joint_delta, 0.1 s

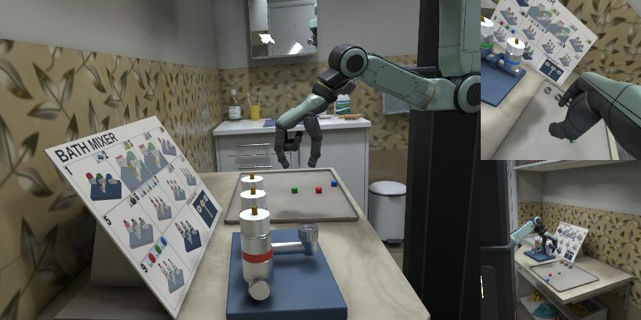R joints 36 -10 124 -13 -79 21, 398 -269 133, 1 0 -100, 51 -86 0, 28, tips 20 21 149, 20 84 150, 8 52 90, -13 48 80. Torso joints 753. Base. Camera 1104 140 337, -75 -62 -23, -63 78 -7

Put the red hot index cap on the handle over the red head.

R562456511550545418489t500510500i500496500m500500500r500500499 B500500500
